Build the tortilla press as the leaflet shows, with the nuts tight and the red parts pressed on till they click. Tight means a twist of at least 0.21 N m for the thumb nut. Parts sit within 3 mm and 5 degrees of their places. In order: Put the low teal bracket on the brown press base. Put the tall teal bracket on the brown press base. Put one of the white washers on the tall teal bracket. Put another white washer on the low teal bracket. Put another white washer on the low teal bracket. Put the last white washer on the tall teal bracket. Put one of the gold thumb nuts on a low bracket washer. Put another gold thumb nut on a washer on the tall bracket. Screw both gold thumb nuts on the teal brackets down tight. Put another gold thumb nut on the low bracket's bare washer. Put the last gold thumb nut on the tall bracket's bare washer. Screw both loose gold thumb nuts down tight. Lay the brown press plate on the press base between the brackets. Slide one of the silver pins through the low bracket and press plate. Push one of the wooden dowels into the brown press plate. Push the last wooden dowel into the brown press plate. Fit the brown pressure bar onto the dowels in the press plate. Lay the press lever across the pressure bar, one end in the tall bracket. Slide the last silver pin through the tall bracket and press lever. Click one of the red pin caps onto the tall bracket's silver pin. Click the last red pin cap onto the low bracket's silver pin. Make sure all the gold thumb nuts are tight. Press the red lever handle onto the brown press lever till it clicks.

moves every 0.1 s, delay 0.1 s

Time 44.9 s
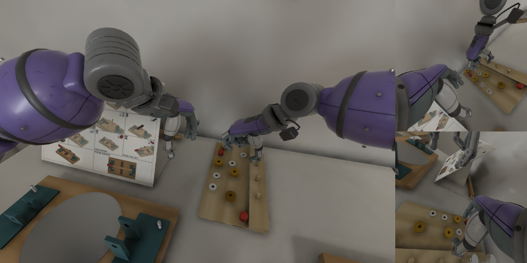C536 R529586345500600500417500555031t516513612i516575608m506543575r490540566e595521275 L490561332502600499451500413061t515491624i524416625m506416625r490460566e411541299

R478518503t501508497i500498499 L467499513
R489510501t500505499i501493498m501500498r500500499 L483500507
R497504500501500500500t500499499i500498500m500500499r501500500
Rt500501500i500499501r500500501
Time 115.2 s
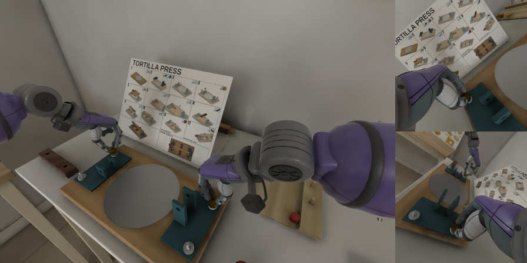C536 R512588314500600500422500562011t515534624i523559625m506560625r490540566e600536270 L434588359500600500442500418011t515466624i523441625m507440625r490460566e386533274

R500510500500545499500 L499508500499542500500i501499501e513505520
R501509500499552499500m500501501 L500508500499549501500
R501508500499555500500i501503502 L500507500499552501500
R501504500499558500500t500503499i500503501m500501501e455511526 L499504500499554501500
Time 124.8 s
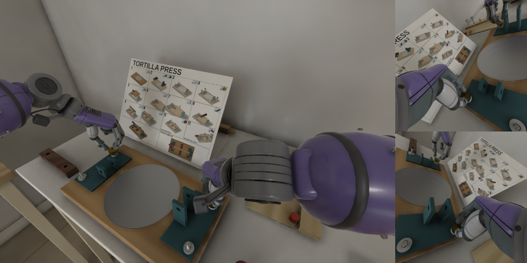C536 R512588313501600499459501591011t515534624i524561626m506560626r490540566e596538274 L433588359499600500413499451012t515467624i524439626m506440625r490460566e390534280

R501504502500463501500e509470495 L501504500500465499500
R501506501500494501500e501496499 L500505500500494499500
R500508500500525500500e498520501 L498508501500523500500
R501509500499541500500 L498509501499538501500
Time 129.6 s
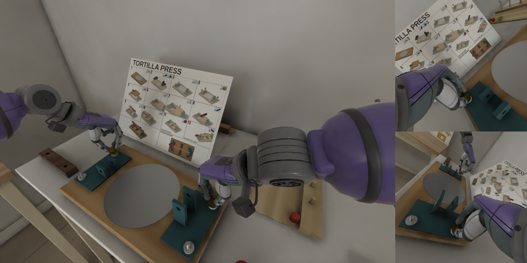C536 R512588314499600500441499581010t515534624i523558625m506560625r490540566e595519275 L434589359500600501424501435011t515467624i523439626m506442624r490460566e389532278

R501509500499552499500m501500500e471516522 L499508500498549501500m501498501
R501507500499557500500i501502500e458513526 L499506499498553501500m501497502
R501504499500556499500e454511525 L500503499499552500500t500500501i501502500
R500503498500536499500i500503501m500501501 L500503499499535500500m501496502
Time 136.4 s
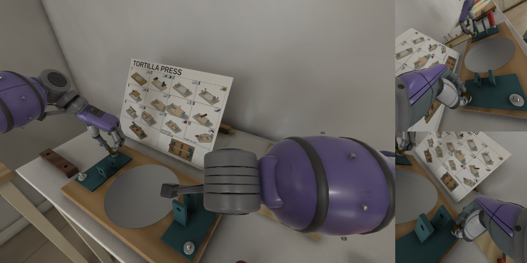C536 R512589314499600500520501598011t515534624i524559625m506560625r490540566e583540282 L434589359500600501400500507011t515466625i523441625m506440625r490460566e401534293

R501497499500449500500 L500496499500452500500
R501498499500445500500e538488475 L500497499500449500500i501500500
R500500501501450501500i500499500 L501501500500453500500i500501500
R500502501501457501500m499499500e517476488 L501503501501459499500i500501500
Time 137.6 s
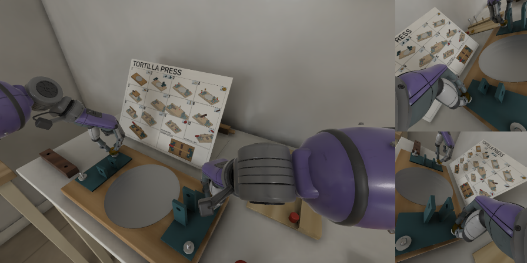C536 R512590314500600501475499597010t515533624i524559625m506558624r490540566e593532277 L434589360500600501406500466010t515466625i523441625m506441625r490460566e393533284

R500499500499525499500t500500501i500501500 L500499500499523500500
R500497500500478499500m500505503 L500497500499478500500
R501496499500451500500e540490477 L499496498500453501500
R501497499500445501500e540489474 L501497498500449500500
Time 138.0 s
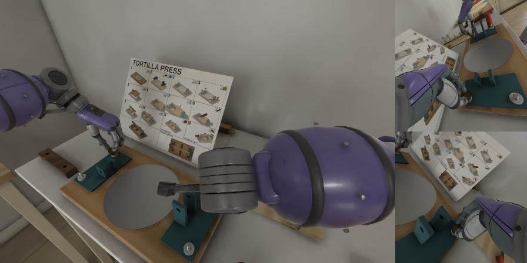C536 R512589313500600499505501600011t515533625i524560625m507560625r490540566e586533280 L434589359499600500400499493011t515466625i524440625m506440625r490460566e398533289

R500500501500447501500m500500499 L501500500500451499500
R500503501500454501500m500498498e516480487 L500503501501458499500
R499504500500458501500m500498499e504464495 L500504500501461499500
R500504500501480501500m500499500e498474499 L500504500500481499500
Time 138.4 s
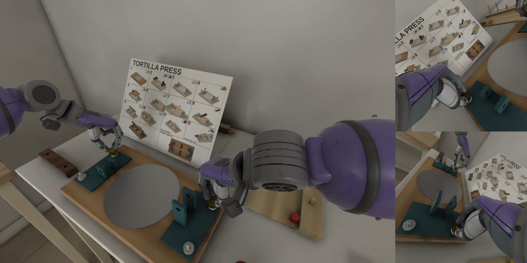C536 R512589313501600499434501575012t515533625i524560625m506561625r490540566e598527272 L434589359499600500429499430011t515466625i524440625m506440625r490460566e387531276

R500506500500512500500e498498502 L500505500500510500500
R500508500499532500500e494514506 L499508501499529501500
R500509500500541500500e488519511 L499509500499539501500
R501509500500549499500t500500499i500502501e478518518 L499508500499546500500
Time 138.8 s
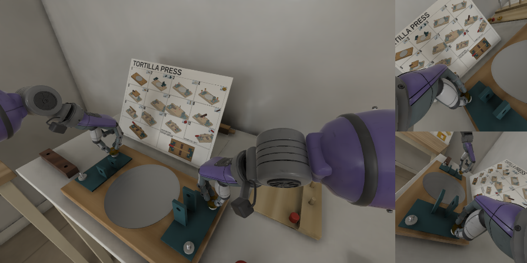C536 R512589314500600500437500577011t515533625i524558625m506560625r490540566e597522274 L434589359500600501427500431010t515466625i523441625m506440625r490460566e388531277

R501508500499555500500e465516524 L499507500499551500500i500498501
R501506500499559500500e454513527 L499505500499555501500
R501504500499551499500i500503502 L500504499499548501500
R500503499499528499500m500501501 L501503499499526500500i501498501
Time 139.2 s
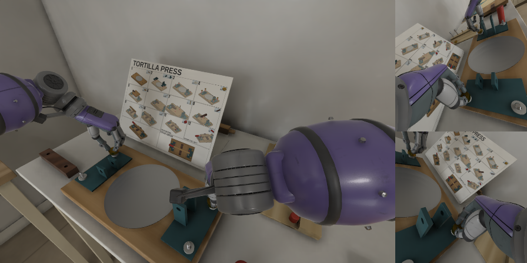C536 R512589314499600500510500600010t515534624i524558625m506559625r490540566e584527282 L434589359500600501400500498010t515466625i523441625m506440625r490460566e399534291

L500503499499508501500i501497501
R501504499500502500500i501505501
hold
Ri501505501 Li502496502
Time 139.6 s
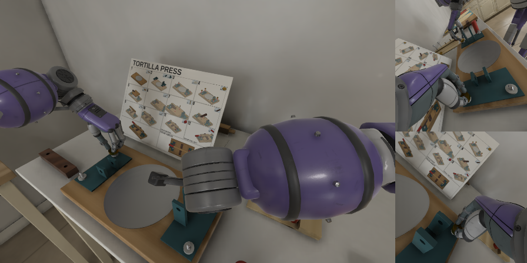C536 R512589314500600500534500594011t515533624i523558625m506560625r490540566e578529285 L434589359500600500402500521010t515466625i523442625m506440625r490460566e405534296

hold
R500503500500491500500 L500502500500492500500e492497494
R500499500499469500500 L500499500499471500500i501495501
R500497500499451500500i501506502m500501501e541490478 L500497500500454500500
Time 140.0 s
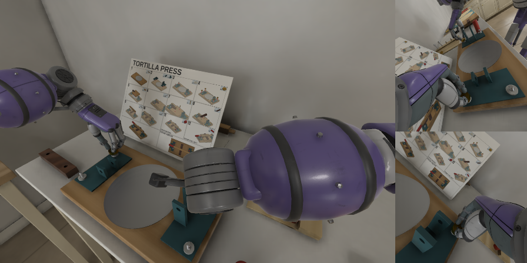C536 R512589314500600500528500596010t515533624i523559625m506559625r490540566e579528284 L434589359500600500401500516010t515466625i524442626m506440625r490460566e403534295

R500497500500444500500i500503501m500501500 L500497500500447500500
R500498500501445501500i500498499e533491476 L500498500500449499500i499501499
R500501500501454501500i499496499e521486483 L501501500501457499500i499503499
R500503501500459501500i500497499 L501503500501462499500
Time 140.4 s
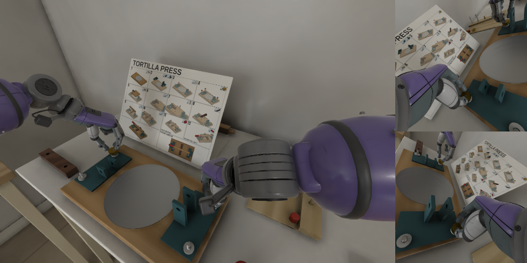C536 R512589314501600499455501589013t515534624i524563626m506560625r490540566e595524275 L433588359499600499415499447012t515466625i524437626m506440625r490460566e390531280

R499503501500466501500m500499500 L501504500500468499500
R499504500500491501500e504510498 L500505500500492500500
R500507499500521500500m500501501e501535501 L499506500500520500500
R500508499500537500500i500499500m500502501e496543504 L499508500499535500500
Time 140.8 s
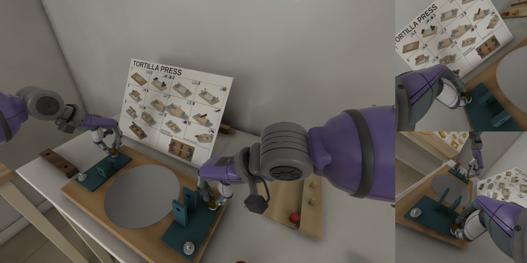C536 R512590314500600500422500563011t515534624i524560626m506558624r490540566e598522272 L434589359500600500441500419011t515466625i524440626m506440625r490460566e387531275

R501508500499545500500e485533511 L499508500499542500500t499500500
R500508500499553500500t500500501e472523519 L499507500499549500500e522505532
R500505500499557500500m501503503e461516525 L499505500499552501500e532504538
R500502500500557500500i499500500e454514525 L499502500499553501500i500501500m501498502e539504542
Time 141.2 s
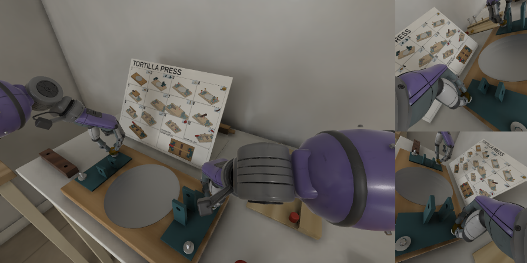C536 R512590314500600500476500597010t515534624i524560626m506558624r490540566e592534277 L434589360500600501406500467011t515466625i524440625m506441624r490460566e393532284

R500499500500524500500 L500499499499523500500t499501500
R500497499500479500500t501500500e517501490 L500496499499480500500
R501496499500452500500m500504503 L499496499500454500500m500497502
R501497499501446500500m500504502 L500497499500449500500
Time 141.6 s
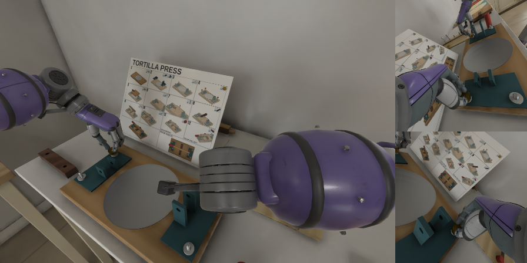C536 R512589314500600499506501600011t515533625i523560626m507559625r490540566e586537280 L434589359499600500400499494011t515466625i524440626m507440626r490460566e398532289

R500500501501449501500m500501500e530491478 L501500500500453500500m500500499
R500502501500454501500i501500500m500499498 L501502501501457499500m500501499
R500503501500457501500m500499499 L500504500501460499500
R500505500500477501500m500499499e505506495 L500505499500478499500
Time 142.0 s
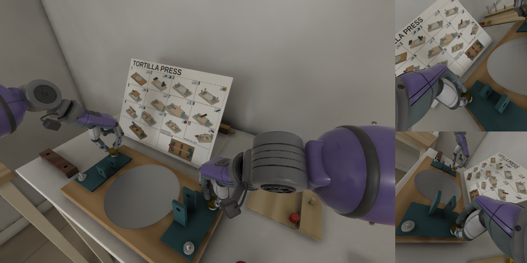C536 R512589314501600499436501577011t515534625i523560626m507561626r490540566e599533272 L434589359499600500428499431012t515467625i524441625m507439626r490460566e388530276

R500507500500510500500e500524498 L500506500500509499500i500499500
R500508499500533500500i500501500 L499508500499531500500
R501509500500544499500 L499508500499541501500
R501509500499551499500i500503501m499500500 L499508500499547501500e521504531
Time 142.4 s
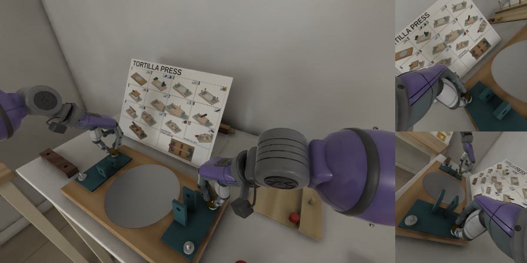C536 R512589314499600501437499578010t515534625i524558625m507560625r490540566e599539272 L434589359500600501427501432011t515466625i523441625m507441625r490460566e388531277

R501507500499555500500 L499507500499551500500i501498501e529504538
R501504500499558500500t499500500 L499503500499555501500
R501500500499537499500i500504502m500500501e468502518 L500500499499535501500
R501498500500491499500 L500498499499491500500m499499500
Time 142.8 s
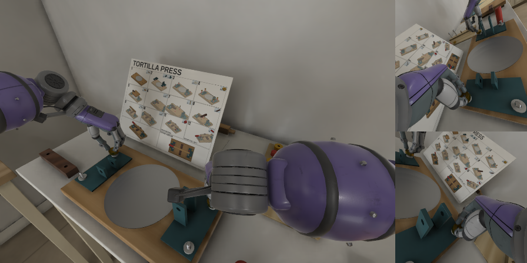C536 R512589314499600500512500599010t515534625i524558625m506560625r490540566e584545280 L434589359500600501400500501011t515467625i524441625m507440625r490460566e400532292

R501497499500458499500e536485482 L500496499500460500500
R501497499500448500500i500500499 L501496499500451500500
R501498500500449500500i500498499 L500499500500452500500
R501501501501453501500e523490483 L500503500500455499500i500501500m501501500
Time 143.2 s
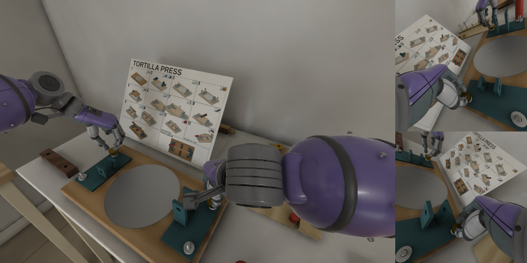C536 R512589314501600499471501596012t515534625i523562626m506559625r490540566e593540276 L434588359499600500407499463012t515467625i524439626m506439625r490460566e392531283

R500503501500457501500 L500503500500460499500
R500504501500468501500e505486497 L501503500501471499500
R500506500500500501500 L500505500500500499500
R500508500500528500500 L499507500499525500500
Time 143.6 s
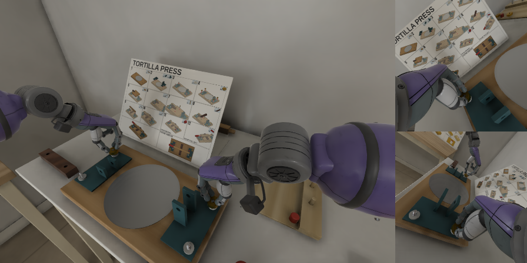C536 R512589314500600500422500562010t515534625i523559625m506559625r490540566e600534271 L434589359500600500442500419011t515467625i524441625m507440625r490460566e387530275

R500509500500541499500m501501500 L499509500499538501500i500499500e512503519
R501509500499549499500i501502501 L499509500499546501500e519503528
R501508500499554500500t501500500 L499508500499551500500e526505534
R501505500499558500500i501503501m500502501 L499505500499554500500e535506541
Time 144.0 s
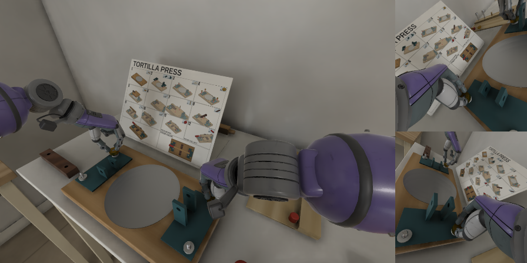C536 R511590315500600501464499593010t514534625i524558625m506559625r490540566e595538275 L434590360500600501411500455011t515467625i524441625m507441625r490460566e391531282

R501501499499549499500e457506523 L499501500499546501500i500498501
R500499500499506499500i500504501 L500498500499506501500m499499501
R500497500500464499500e529487485 L500496499499466500500m500499500
R501496499501449500500i499500500 L500496498500452500500
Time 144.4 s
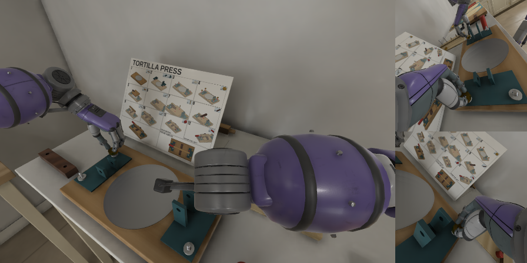C536 R512589314500600499514501599011t515534625i524560625m506559625r490540566e584540281 L434589359500600500400500503011t515467625i524440625m506440625r490460566e400532291

R501498499501447500500 L500498499501450500500
R500501501500453501500m500499500e525488482 L500502500500455500500i500501500
R500502501500457501500i500499500e515473490 L500503500500460499500
R500503500500462501500e505469497 L501503500501465499500
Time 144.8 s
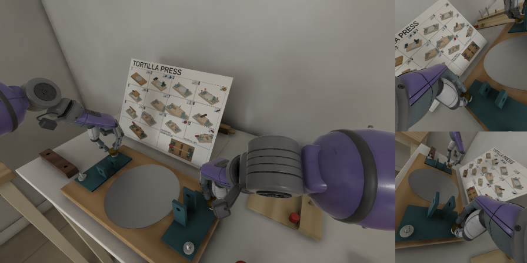C536 R512589314501600499443501582012t515534625i523560625m506561626r490540566e598535273 L433589359499600499422499437012t515467625i524440626m507440625r490460566e388530278

R500504500500487501500 L500504500501488499500
R500506500500519500500 L499506501500517500500
R500508500500538500500m500502501 L499508501499535500500i500499500
R500508500500547500500m500502501 L499509500499544500500
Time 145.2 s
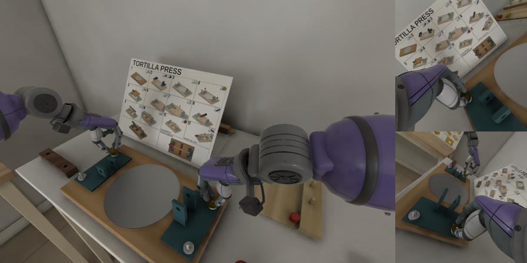C536 R512589314500600500429500571010t515534625i524560625m506558624r490540566e599527272 L434589359500600501434500425011t515467625i523441626m507440625r490460566e387530276

R500508500499552500500m500503502 L499508499499548501500i501498500e523504533
R500506501499556500500m500503502 L499506500499552501500e532503540
R500502501499558500500 L499502500499554501500
R501499500500524499500m500504502 L500499499499523500500i501498501m500501501
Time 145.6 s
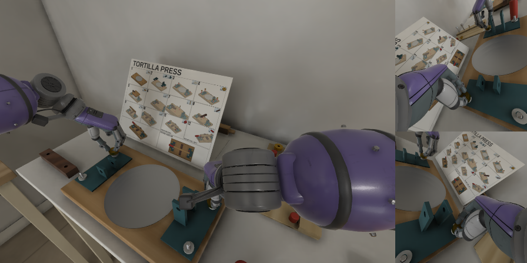C536 R512590314499600500507500600010t515533625i524559625m506558624r490540566e583535282 L434589359500600501400500495011t515467625i524441625m507440625r490460566e401532293

R500497500500478499500e518493491 L501497500499480500500
R500496499500452500500m500504502 L500496499500455501500
R500497499500448501500e539491475 L500497498500450500500
R500500500501450501500m500499500 L500500500500453499500i499501500
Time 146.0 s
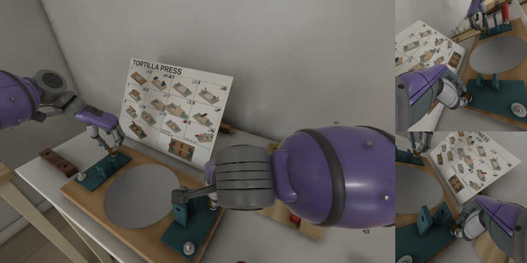C536 R512589314501600499484501599012t515534625i523560625m506562626r490540566e590533278 L434588359499600500403499474012t515467625i524439626m507440626r490460566e394531286

R500502501501454501500m500498499e517480486 L500502501500457499500
R500504500500457501500e506464494 L501504500500460500500
R500504501e497468500 L501504500
R500506500500506501500e496489502 L500505500500506499500
